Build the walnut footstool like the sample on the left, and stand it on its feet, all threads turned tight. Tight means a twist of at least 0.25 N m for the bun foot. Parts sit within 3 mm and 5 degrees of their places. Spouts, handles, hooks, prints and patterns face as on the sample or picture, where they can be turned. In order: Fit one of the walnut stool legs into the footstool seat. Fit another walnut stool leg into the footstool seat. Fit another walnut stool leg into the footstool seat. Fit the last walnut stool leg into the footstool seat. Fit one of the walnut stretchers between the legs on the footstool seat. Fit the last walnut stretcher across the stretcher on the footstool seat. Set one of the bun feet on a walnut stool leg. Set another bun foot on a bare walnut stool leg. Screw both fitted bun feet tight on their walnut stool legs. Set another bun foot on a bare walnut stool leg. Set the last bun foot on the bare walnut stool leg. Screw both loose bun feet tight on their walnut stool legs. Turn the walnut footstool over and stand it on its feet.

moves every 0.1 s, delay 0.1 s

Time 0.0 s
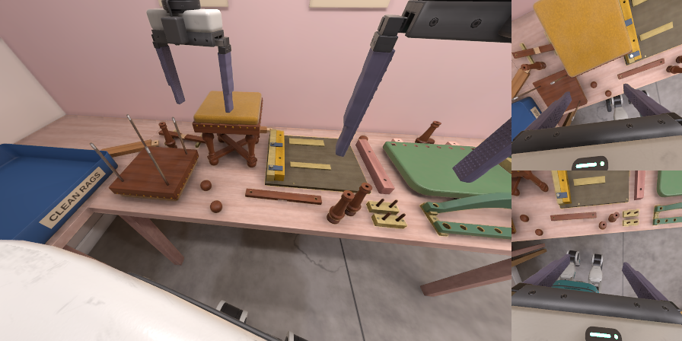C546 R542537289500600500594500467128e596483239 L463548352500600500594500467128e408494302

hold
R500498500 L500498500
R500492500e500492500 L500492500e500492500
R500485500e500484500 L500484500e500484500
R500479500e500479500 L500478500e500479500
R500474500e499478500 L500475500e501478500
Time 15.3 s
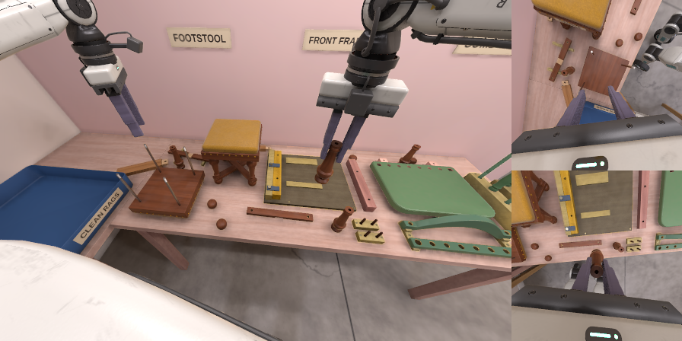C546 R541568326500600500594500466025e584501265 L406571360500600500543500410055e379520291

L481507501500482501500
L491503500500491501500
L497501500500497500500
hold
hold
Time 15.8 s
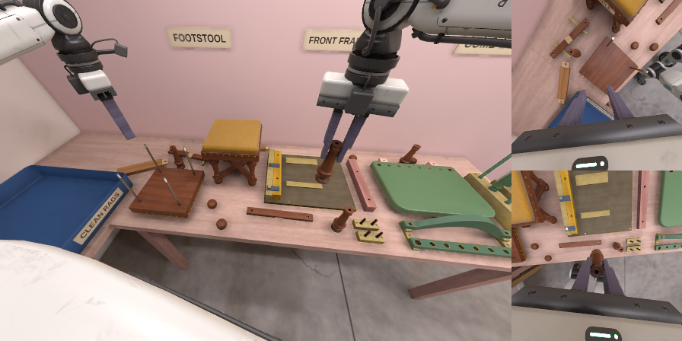C546 R541568326500600500594500466025e584501264 L397574360500600500568500427051e376522289

B500500499
B501500493
B503500482
B505500469
R501500500 L502499501 B506500457
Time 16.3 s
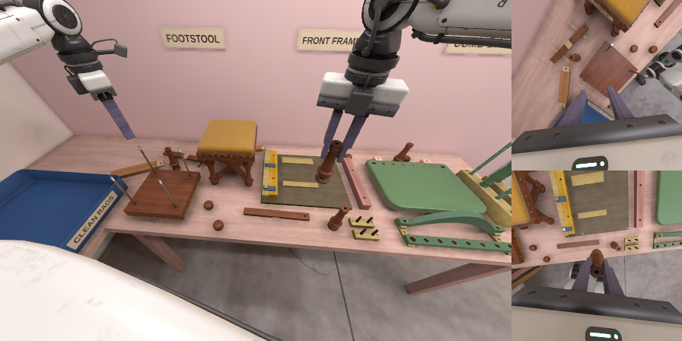C546 R541568326500600500594500466025e584501265 L397574360500600500568500426051e375522288

L502499501 B508500446
R501500499 B509499437
L501500501 B510499431
B510499427
L501500500 B511499426
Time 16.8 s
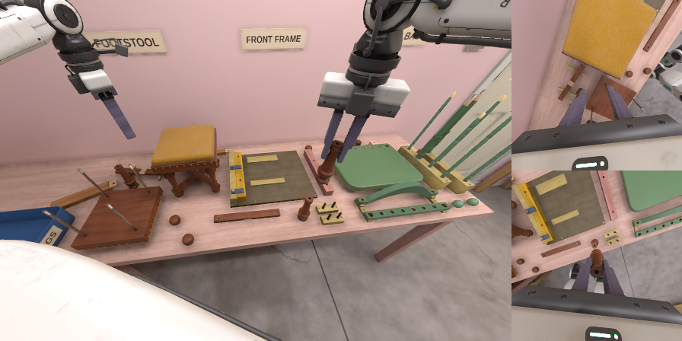C546 R541568326500600500594500466025e583501266 L397574360500600500568500426051e374522286

B511499426
B510500429
B509500435
B508500443
R500499500 B507499452
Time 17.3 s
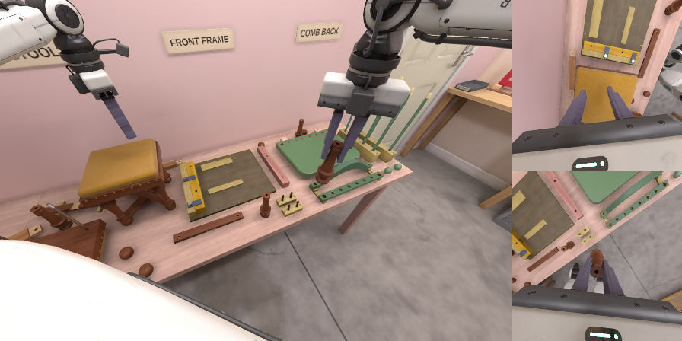C546 R541568326500600500594500466025e583501266 L397574360500600500568500426051e375522287

L499500499 B506499463
B504500475
R498500500 L498500499 B502500488
L497500499 B503500493
B509500486
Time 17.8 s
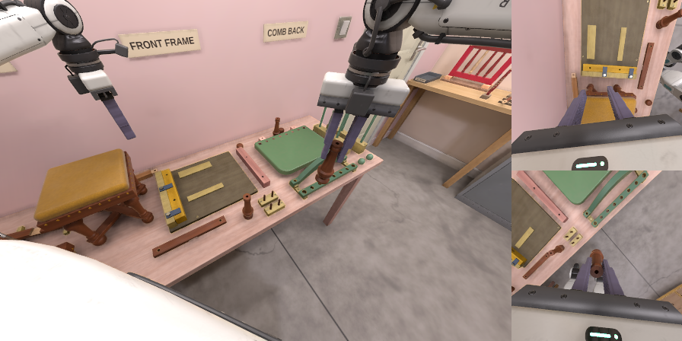C546 R541568326500600500594500466025e584501264 L397574360500600500568500426051e376522289

R501500501 B518500473
L503501503 B527499460
R502501501 B534498449
R502500500 B540498440
B544498433
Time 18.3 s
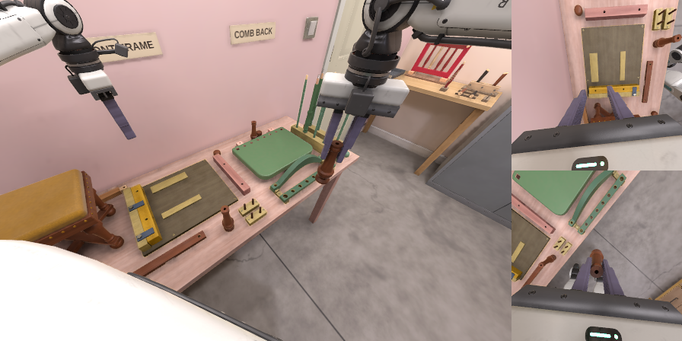C546 R541568326500600500594500466025e582501265 L397574360500600500568500426051e374522285

L501500501 B547497428
B549496426
B549497426
B547497429
B543497433
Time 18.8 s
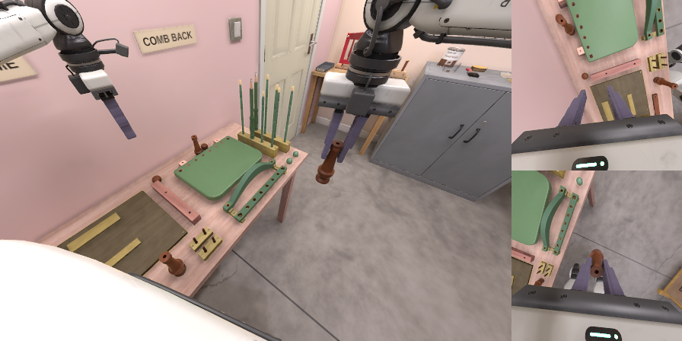C546 R541568326500600500594500466025e582501264 L397574360500600500568500426051e374522284

B539497441
B533498450
B526499461
L498499498 B518500472
B509500485
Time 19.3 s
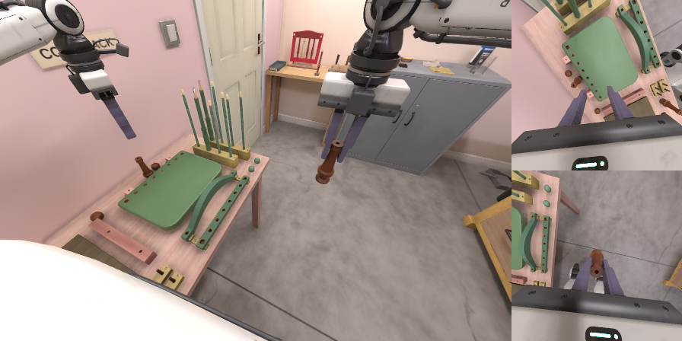C546 R541568326500600500594500466025e583501264 L397574360500600499568500426051e375522287

R498499499 L498500498
hold
hold
hold
hold
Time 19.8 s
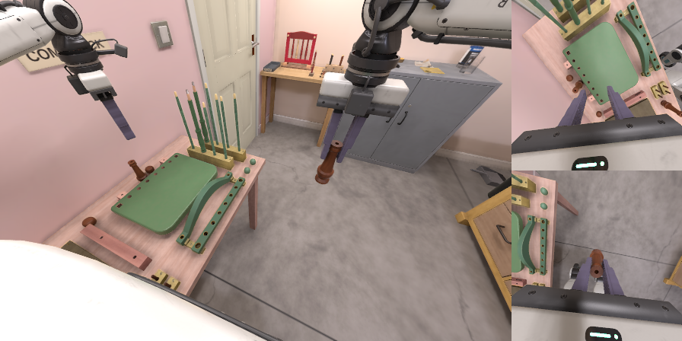C546 R541568326500600500594500466025e584501264 L397574360500600500568500426051e376522289

hold
hold
L491511505
L480522510
L472532514
L468536516
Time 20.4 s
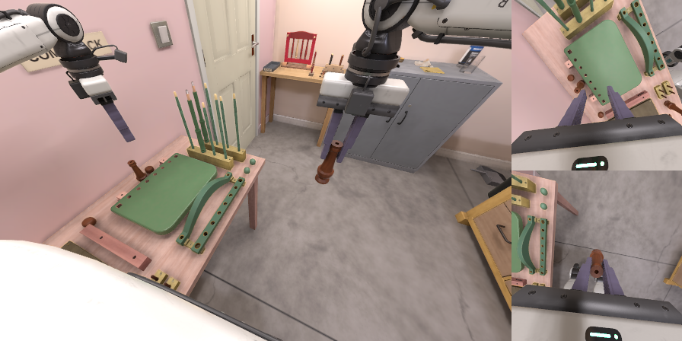C546 R541568326500600500594500466025e584501264 L393579362500600500568500426051e376523290

L466538517
L467539517
L472539514
L479538511
L488532507
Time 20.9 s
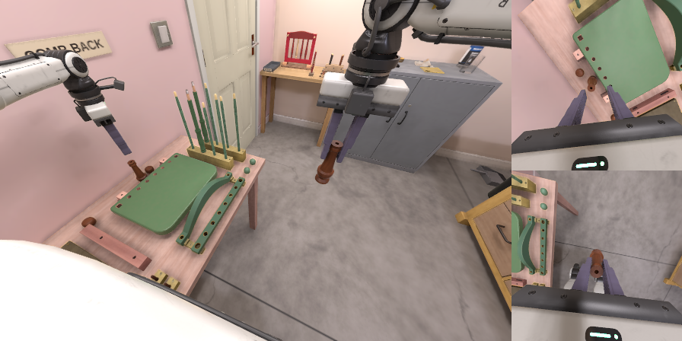C546 R541568326500600500594500466025e584501264 L375599370501600499568499426051e381529296

L496524503e504505504
L500512500
L501503500
hold
hold
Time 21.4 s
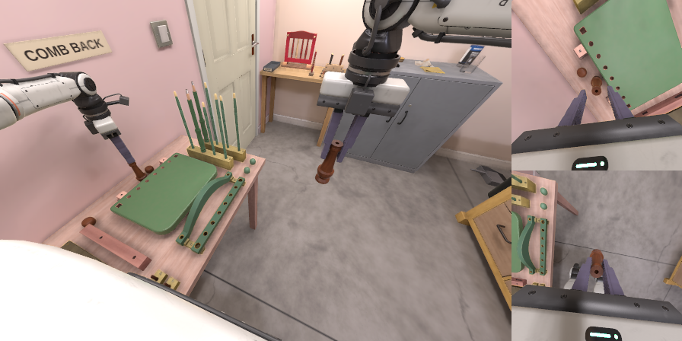C546 R541568326500600500594500466025e584501264 L372610372500600500568500426051e383531298

hold
L499513500
L499526500
L499530500
L499526500
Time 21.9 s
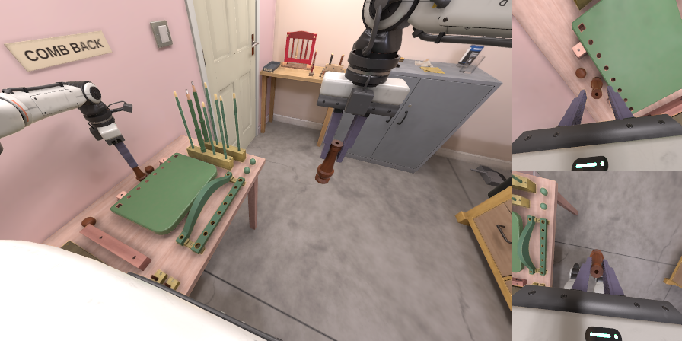C546 R541568326500600500594500466025e584501264 L372617372500600500568500426051e383534299

L499519500
L499513500
L500507500
hold
hold
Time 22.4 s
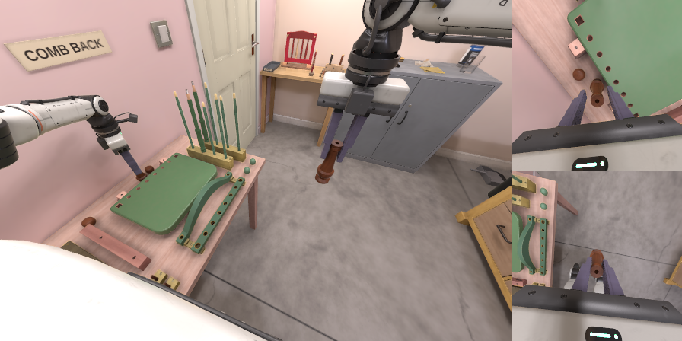C546 R541568326500600500594500466025e584501264 L372625372500600500568500426051e385538301

L500500500500500500460
L500500500500500500460
L500500500500500500460
hold
L500500500500500500465
hold
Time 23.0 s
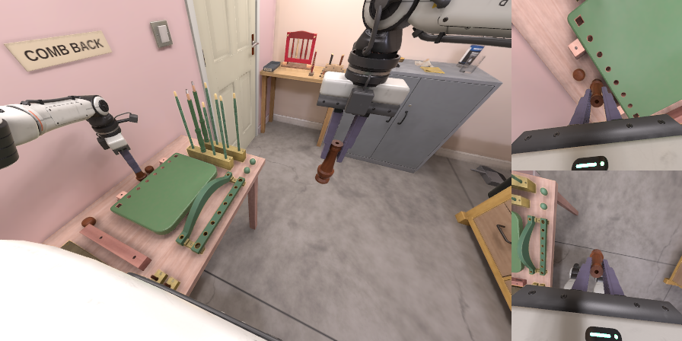C546 R541568326500600500594500466025e584501264 L372625372500600500568500426025e385538301

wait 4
R500488500 L499486500
R500477500 L499470499
R500475500 L501456498
R500481500 L504451497e492480490
R500490501 L515453492e489480487
